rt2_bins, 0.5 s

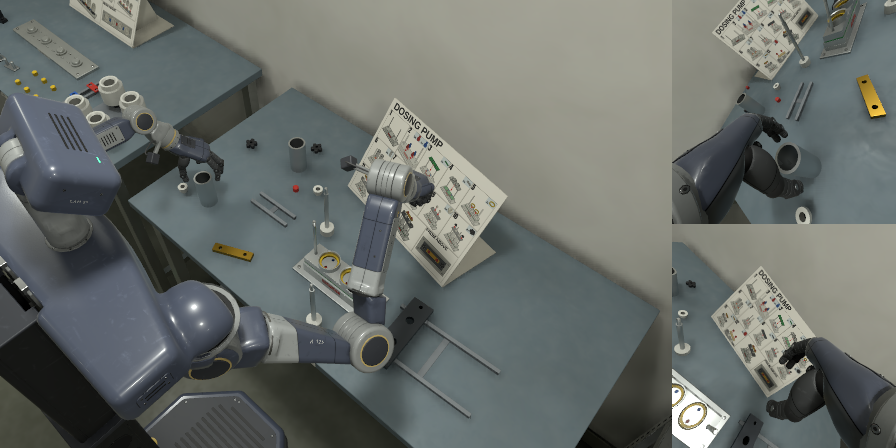R 593 -216 1174, 0 0 -100, 98 18 0, 58, tips 15 10 125, 24 83 126, 7 83 126, -10 40 66, -22 39 59. L 458 352 967, -1 0 -100, -77 64 1, 70, tips 15 -4 125, 24 -89 126, 6 -89 126, -10 -40 66, -22 -39 59. Base. Camera -69 -629 2123, 45 41 -79, 67 -74 0

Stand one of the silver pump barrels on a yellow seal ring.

0 128 128 128 128 128 128 98 128 128 128 128 128 128 128 128 128 128 128 128 128 128 128 129 128 118 128 128 128 83 128 127 128 128 131 128 128 132 128 128 128 128 128 128 128 128 128 128
